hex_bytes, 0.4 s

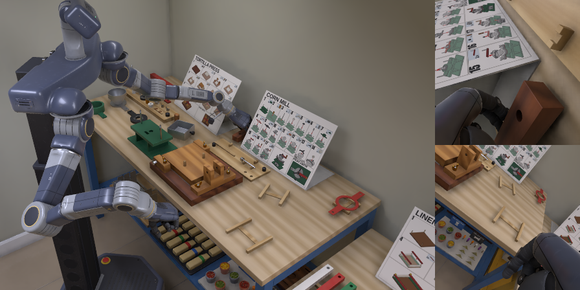R -155 966 996, 1 100 0, 78 -1 63, 11, tips 15 29 124, 15 66 126, 6 43 74, -10 40 66, -22 39 59. L 159 1143 1889, 40 82 40, -71 0 70, 34, tips 16 -22 124, 23 -71 125, 6 -71 125, -10 -40 62, -21 -39 57. Base. Camera 1172, 1 54 84, 100 -1 0

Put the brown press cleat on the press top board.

8058027FD800800800E408008008008008008008008008008008008008008008006CB8D0438800800800CE58008008008008008008008008008028027DF7F88017ED800800800
